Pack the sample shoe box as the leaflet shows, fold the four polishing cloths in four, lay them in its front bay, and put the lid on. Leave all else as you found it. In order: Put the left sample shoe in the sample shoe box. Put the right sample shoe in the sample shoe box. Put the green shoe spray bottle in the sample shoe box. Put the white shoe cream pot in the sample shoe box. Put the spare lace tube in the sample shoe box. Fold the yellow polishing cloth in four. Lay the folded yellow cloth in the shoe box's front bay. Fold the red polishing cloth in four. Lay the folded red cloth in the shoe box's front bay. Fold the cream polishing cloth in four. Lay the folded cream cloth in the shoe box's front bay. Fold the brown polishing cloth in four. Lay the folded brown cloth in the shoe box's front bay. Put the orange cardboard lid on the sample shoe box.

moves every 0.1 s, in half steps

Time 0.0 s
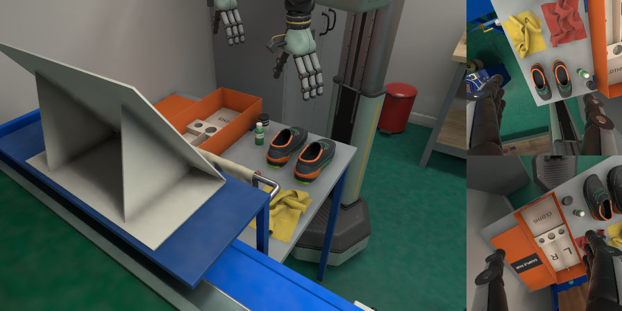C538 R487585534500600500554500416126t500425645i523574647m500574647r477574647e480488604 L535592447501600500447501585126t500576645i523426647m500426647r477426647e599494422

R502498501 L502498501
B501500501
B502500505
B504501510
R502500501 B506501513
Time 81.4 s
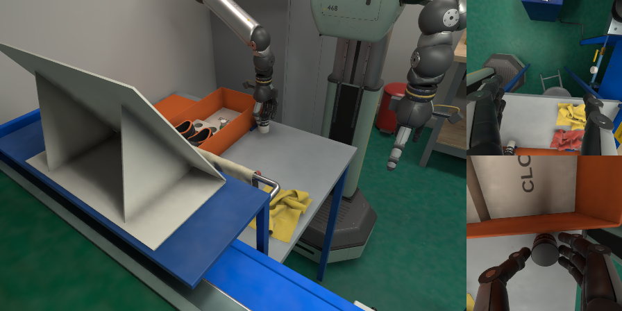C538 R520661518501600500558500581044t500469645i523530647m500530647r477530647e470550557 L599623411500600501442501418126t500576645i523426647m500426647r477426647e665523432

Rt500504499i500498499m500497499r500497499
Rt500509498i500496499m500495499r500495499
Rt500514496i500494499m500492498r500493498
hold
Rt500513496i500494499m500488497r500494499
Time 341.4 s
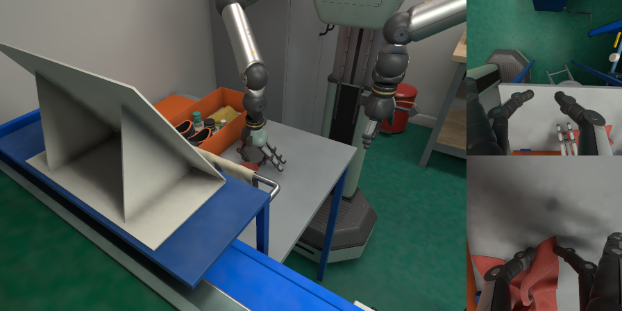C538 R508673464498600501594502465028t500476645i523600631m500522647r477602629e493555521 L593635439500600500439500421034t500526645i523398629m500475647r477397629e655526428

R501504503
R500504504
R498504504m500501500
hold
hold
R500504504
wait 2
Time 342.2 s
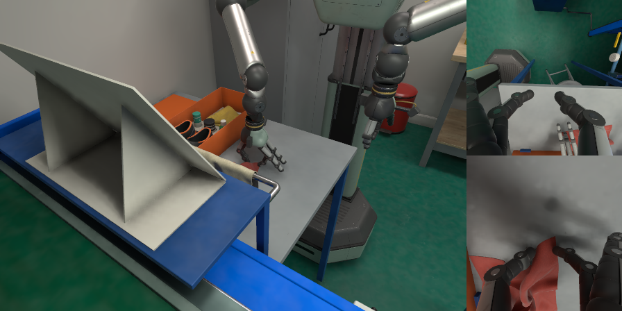C538 R508673464498600501594502465027t500476645i523600631m500521646r477603629e493556521 L593636439500600500439500421034t500526645i523398629m500475647r477397629e655526428

Rt500501500i500502498m500500501
Rt500502500m500497500r500499501
Rt500506498i500499500m500492498r500496504
Rt500508498i500496503m500488497r500494505
R500504504t500508498i500494504m500490497r500494505
Rt500506498i500495503m500493498r500494505
R501502503t500504500i500498502m500498500r500494505
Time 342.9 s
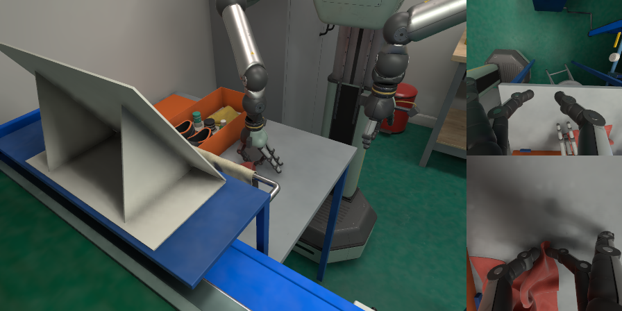C538 R508674464498600501594503465007t500484643i523590640m500509643r477596634e494556521 L593635439500600500439500421034t500526645i523398629m500475647r477397629e655526428

R501502503t500502501m500501502r500493505
Rt500500501i500503498m500503502r500497502
Rt500499501i500504497m500503502r500501499
R501504503t500499501i500504497r500502499
Rt500498501i500505496m500504502r500504497
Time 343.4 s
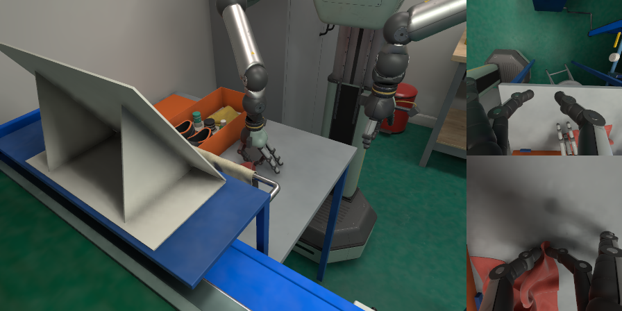C538 R508674464497600501594503465006t500486643i523592638m500509644r477593637e494556521 L593635439500600499439500421034t500526645i523398629m500475647r477397629e655526428

Rt500497502i500511491m500506503r500510492
Ri500508493m500507503r500507494
R501504503i500506495m500505503r500507494
R501504503t500498501m500503502
R501504503t500501500i500499501m500497500r500500499
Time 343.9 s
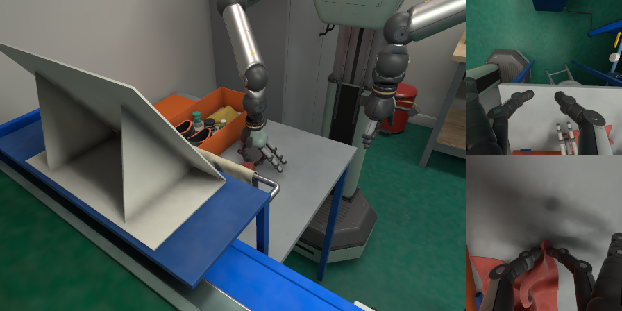C538 R508673464497600501594503465007t500485644i523602629m500510645r477602630e494556521 L593635439500600500439500421034t500526645i523398629m500475647r477397629e655526428

Rt500505499i500496504m500493498r500495504
Rt500506498i500493506m500491497r500494505
R501502503t500507498i500493506r500494505
Ri500492506m500494498r500494505
Rr500493505
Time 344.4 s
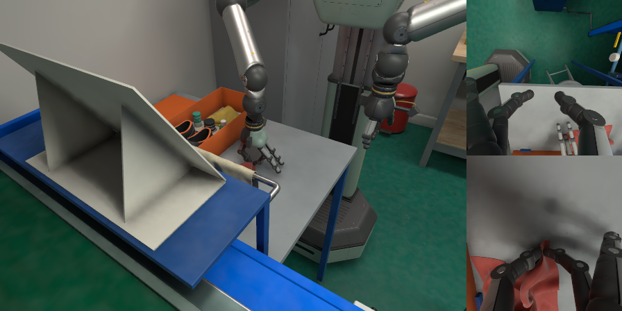C538 R508674464497600501594503465000t500487643i523594637m500505644r477595636e494556521 L593636439500600500439500421034t500526645i523398629m500475647r477397629e655526428

R504504502i500495503r500493504
Rt500506498i500496503r500493504
Ri500495503r500493504
Rr500493504
Ri500499501r500493504
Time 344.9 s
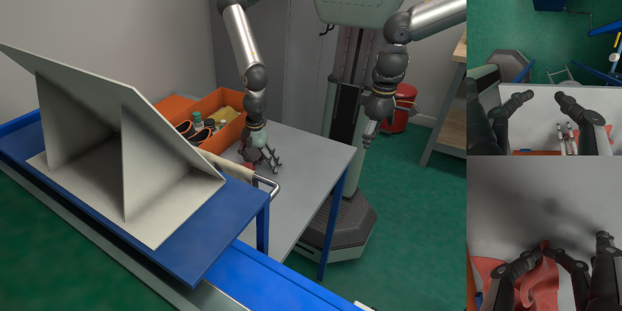C538 R508674464497600501594503465000t500487643i523586642m500505644r477584642e494556521 L593635439500600499439500421034t500526645i523398629m500475647r477397629e655526428

Ri500498501
Ri500499501r500496501
Ri500499500r500498501
Rr500498501
R501502503i500502498
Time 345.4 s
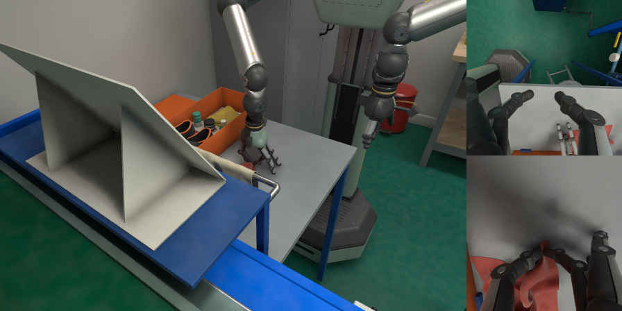C538 R508674464497600501594503465000t500487643i523583643m500505644r477579645e494556521 L593635439500600499439500421034t500526645i523398629m500475647r477397629e655526428

R503498504499500497500
R503492504497500496500
R501486503498500495500
R498484504t500506498m500493497
hold
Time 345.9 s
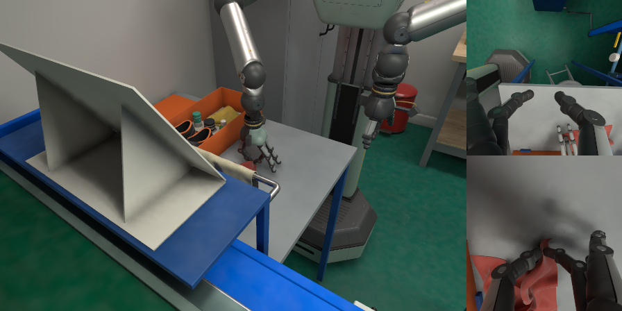C538 R508672464500600500594500465000t500487644i523583644m500505644r477578645e492555523 L593635439500600500439500421034t500526645i523398629m500475647r477397629e655526428

R501496503498500499500
hold
hold
R505498507 L496500500500504500500
R510498512 L491500495500510500500
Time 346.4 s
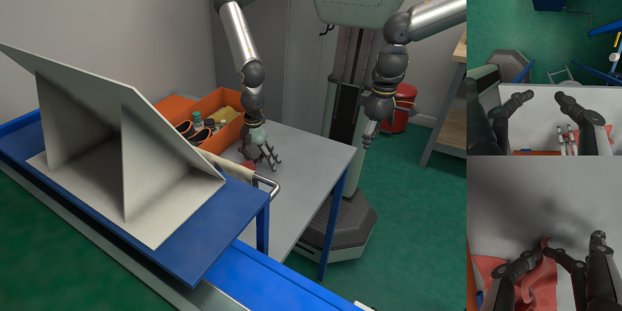C538 R509671465501600500594499465000t500488644i523583644m500505644r477578645e491554523 L593636439500600500438500422034t500526645i523398629m500475647r477397629e655526428

R515496515 L486502493500514500500
R519494519 L480504490500518500500
R522494523 L477504488500522500500
R524496524 L472504488500524500500
R526496523 L471506491500524500500
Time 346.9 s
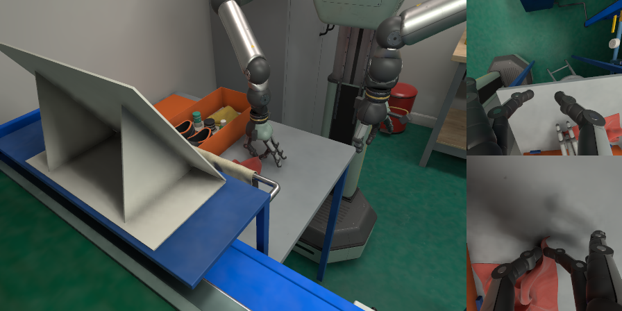C538 R514670469501600499594499465000t500488644i523583644m500505644r477578645e489554526 L587637436500600500425500434034t500526645i523398629m500475647r477397629e649527427

R526494523502500501500 L468506492499524502500
R526494525 L468506492499524502500
R528496524 L469506495498524499500
R526498523 L468506497498524499500
R526498525 L465508498499526502500
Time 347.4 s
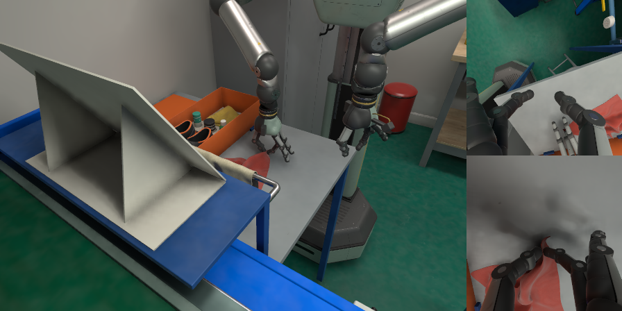C538 R521669475500600500594500465000t500488644i523583644m500505644r477578645e488554527 L578639433500600500412500453034t500526645i523398629m500475647r477397629e640527428

R526498525e501498498 L467508499499526502500
R526498523 L468508501500524500500
R525498522 L465508502500524500500
R526498523 L464508504500524500500
R526498523 L462508507500524500500
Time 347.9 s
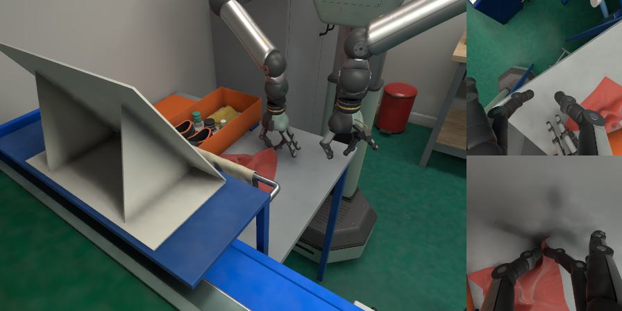C538 R528669481500600500594500465000t500488644i523583644m500505644r477578645e488555527 L568642433500600500403500476034t500526645i523398629m500475647r477397629e630529429

R525500522 L460508508499524502500e453502512
R524500524 L457510509499524502500
R526500525 L456510511500524500500
R526498523 L453510516500524500500
R526498520 L451510517499526502500
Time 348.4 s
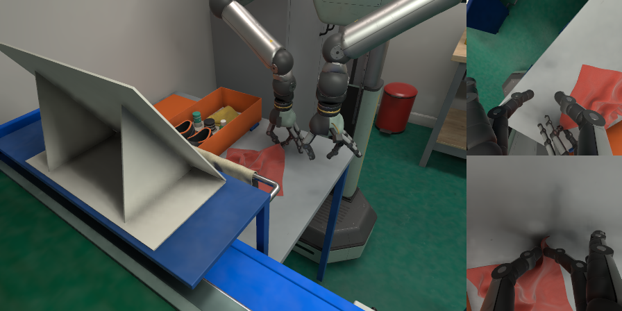C538 R535669487500600500594500465000t500488644i523583644m500505644r477578645e488556527 L556645435500600501400500499034t500526645i523398629m500475647r477397629e617530433

R525500522 L451510517499524502500
R525500522 L450510519500524500500
R526500523 L448512522500524500500
R525500522e509502491 L448512522497524501500
R524500519 L452510522497522501500
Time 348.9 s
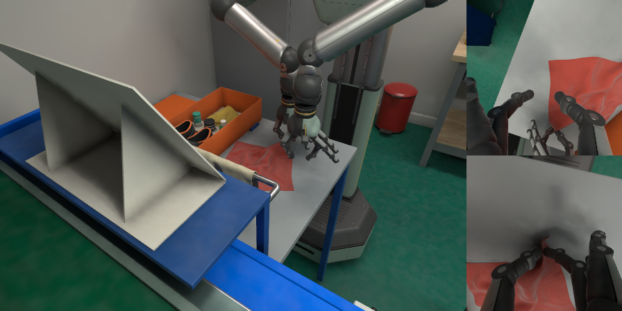C538 R542670492500600500594500465000t500488644i523583644m500505644r477578645e489558527 L541649440500600500403500522034t500526645i523398629m500475647r477397629e603533440

R520500517 L457508523499520502500
R517500515 L466508518500516500500
R511498508 L477506513500512500500
R507498504 L489502508
hold
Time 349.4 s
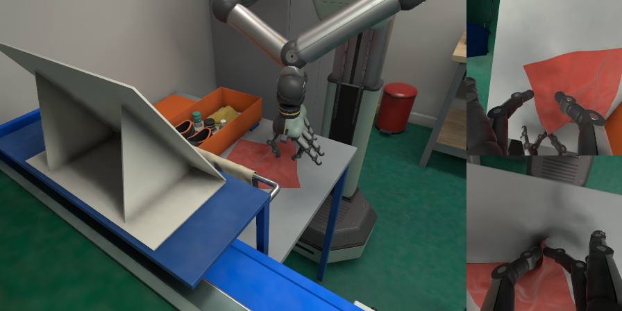C538 R545670495500600500594500465000t500488644i523583644m500505644r477578645e490559526 L533651444500600500406500535034t500526645i523398629m500475647r477397629e595535445

hold
hold
hold
hold
L503498499
hold
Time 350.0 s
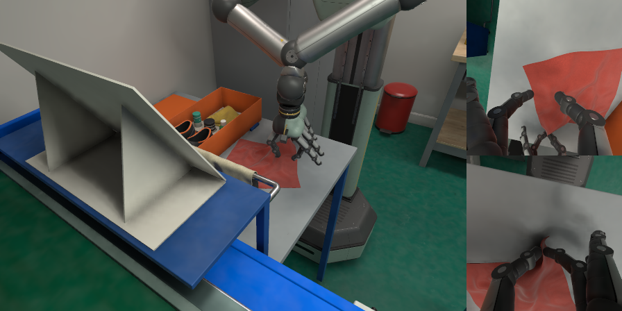C538 R545670495500600500594500465000t500488644i523583644m500505644r477578645e490559526 L533651444500600500406500535034t500526645i523398629m500475647r477397629e595535445

hold
hold
L505502498500496500500
L511508492500490500500
L515514488499484502500
L517520484501478503500
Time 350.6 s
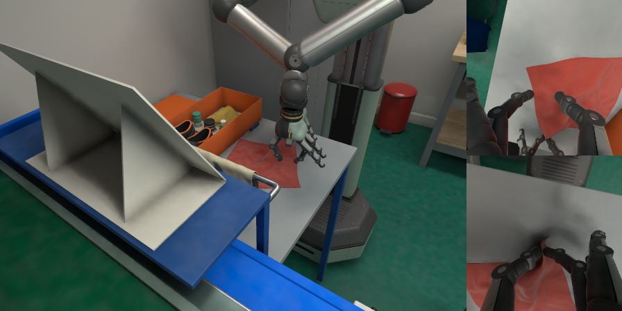C538 R545670495500600500594500465000t500488644i523583644m500505644r477578645e490559526 L535653442500600500403500526034t500526645i523398629m500475647r477397629e596537444

L520526483501474503500
L517528484499472502500
L516530486499472502500
L514532490502472501500
L510534494502478501500
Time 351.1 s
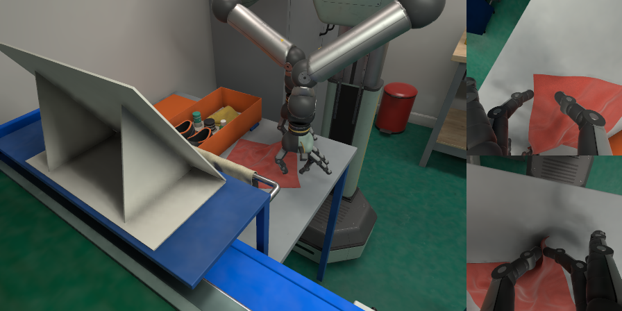C538 R545670495500600500594500465000t500488644i523583644m500505644r477578645e490559526 L539662438498600501400498500034t500526645i523398629m500475647r477397629e600544441

L507534495499486502500
L507532499499492502500
L507530499
L503524499
L502518501
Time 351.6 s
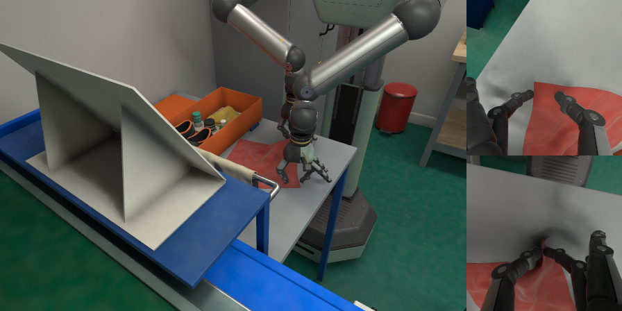C538 R545670495500600500594500465000t500488644i523583644m500505644r477578645e490559526 L540670437497600500400497495034t500526645i523398629m500475647r477397629e601551442

hold
hold
hold
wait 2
L501502503
L501504503
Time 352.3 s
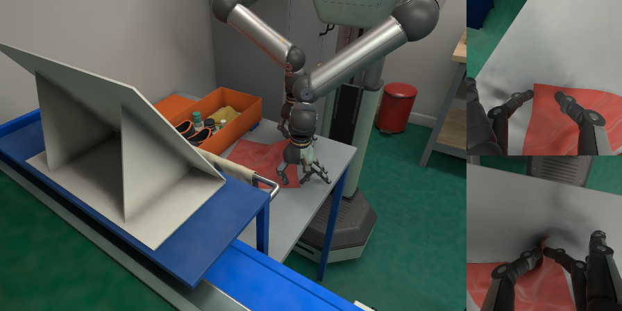C538 R545670495500600500594500465000t500488644i523583644m500505644r477578645e490559526 L540672437497600500400497495034t500526645i523398629m500475647r477397629e600552442

L501504503
L502504501
L502504501
L502504501
Lt500500499
hold
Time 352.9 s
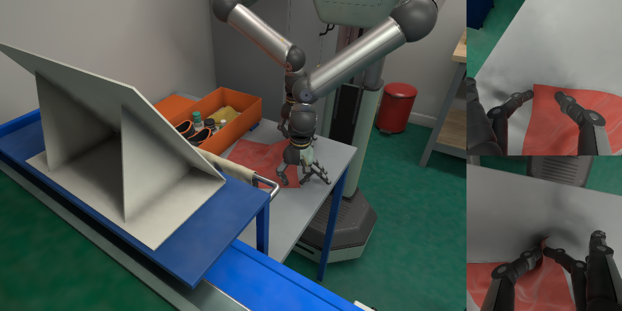C538 R545670495500600500594500465000t500488644i523583644m500505644r477578645e490559526 L540672437498600500400498495034t500526645i523398629m500475646r477397629e600553443

hold
L502504501
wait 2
Lt500499500m500501500
Lt500496499i500502502m500506499r500503502
Lt500493498i500506505m500511497r500506505
Lt500492498i500506505m500512497r500506505
Lt500493499i500506505m500510498r500506505
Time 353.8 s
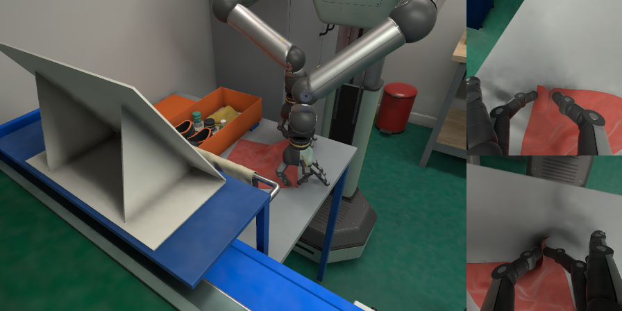C538 R545670495500600500594500465000t500488644i523583644m500505644r477578645e490559526 L540673436498600500400498495020t500521643i523402633m500484644r477402633e600553443

L504502505t500494499i500506505m500506499r500506505
L503504504t500496500i500507505m500502500r500507505
Lt500498501i500507505m500499501r500507504
Lt500500501i500502502m500497502r500506504
Lt500501502m500497502r500504502
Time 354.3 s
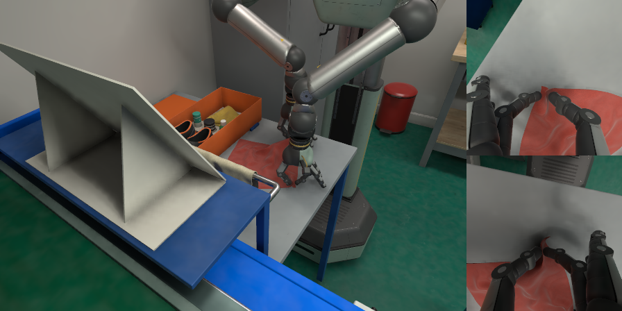C538 R545670495500600500594500465000t500488644i523583644m500505644r477578645e490559526 L539673437497600500400497495011t500516643i523410639m500488644r477412640e600553443

Lt500502501i500499499m500497501r500501500
Lt500504502i500495496m500496502r500493496
Lt500505502i500491494m500494502r500486490
Lt500506502m500493502r500486490
Lt500507502i500495496m500492502r500495495
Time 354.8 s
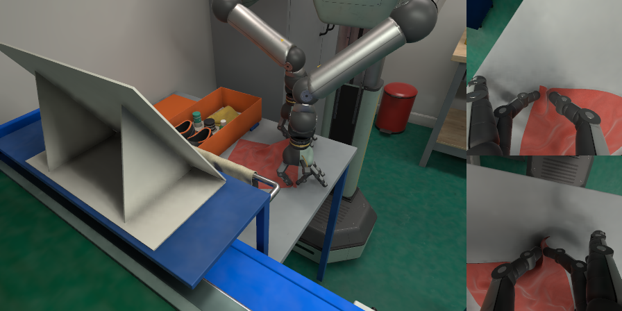C538 R545670495500600500594500465000t500488644i523583644m500505644r477578645e490559526 L539673437497600500400497495014t500517644i523405636m500485645r477403634e600553443

Lt500507502i500492493m500492502r500496496
Lt500505502m500494502r500496496
L505504503i500495496
Lt500502501m500497501
Lt500498500i500501501m500503500r500496496
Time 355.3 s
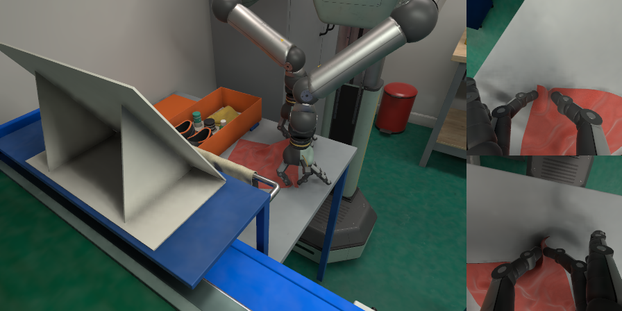C538 R545670495500600500594500465000t500488644i523583644m500505644r477578645e490559526 L540672437497600500400497495020t500520645i523397629m500483646r477402633e600553443

Lt500494499i500504503m500508498r500499499
Lt500492497i500507506m500511496r500503502
L504504502t500492498i500506505m500510497r500505504
Lt500494498i500506505m500507498r500505503
Li500506505r500503502
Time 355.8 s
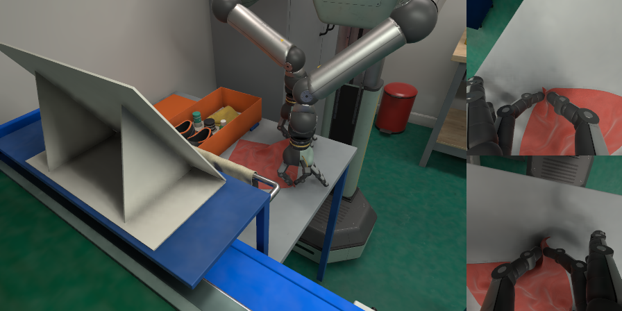C538 R545670495500600500594500465000t500488644i523583644m500505644r477578645e490559526 L540673437497600500400497495002t500513642i523404635m500493643r477409639e600553443

L504502502t500496499i500507505m500504499
L504504502
Li500503502r500498499
hold
hold
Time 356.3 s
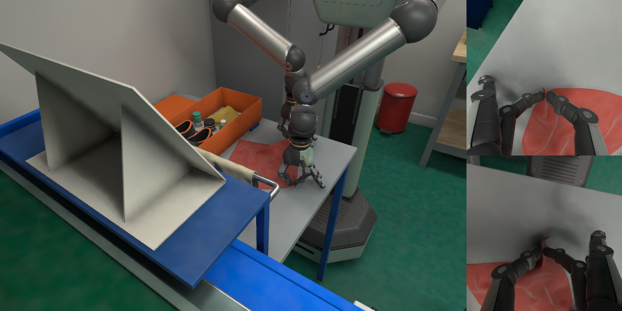C538 R545670495500600500594500465000t500488644i523583644m500505644r477578645e490559526 L540673437497600500400497495001t500512642i523413642m500493643r477412641e600553443

hold
hold
L504506502
hold
L505504503t500496500
hold
Lm500505499
Lt500496499
Lm500506498
Lt500495499m500507498
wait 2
Lm500507497
R502498501500498500500 L505502503499500497500t500494498
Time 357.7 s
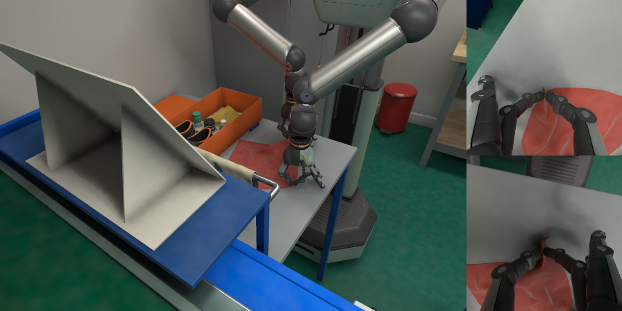C538 R545670495500600500594500465000t500488644i523583644m500505644r477578645e490559526 L539673437497600500400497495001t500511643i523413642m500493644r477411640e600553443

R500496500 L505494503500500496500
R500494500499494502500 L504482505500500496500
R501490503499492502500 L505468507500498496500
R500482504500488500500 L510460507500496496500m500508497
R499474506500482500500 L516458508499492497500
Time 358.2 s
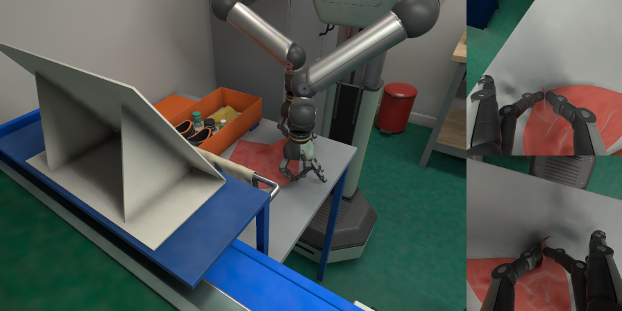C538 R545667495500600500596500471000t500488644i523583644m500505644r477578645e490557526 L541667438501600500400501494001t500511644i523413642m500493644r477411640e600549442

R499468506500478500500 L522460509501488498500
R498462508500478500500 L528462508500488500500
R495460509502478501500 L529464509500488500500
R494458511501478503500 L531464509500488500500
R496458512500478500500 L532464512501488498500
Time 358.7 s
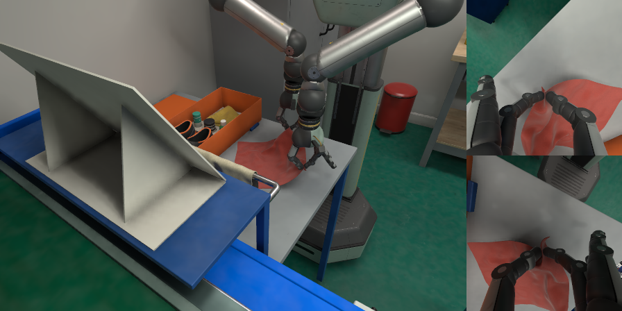C538 R544657497499600500600501492000t500487644i523583644m500505644r477578645e487549527 L548657440501600500401501483001t500511644i523413642m500493645r477411640e608542437

R494460511500478500500e490464506 L531464514501486498500
R494462508500478500500 L527464517500486500500
R495462509500478500500 L528462515500486500500
R495462509500478500500 L528462515500486500500
R494464508500478500500 L527464517502486501500
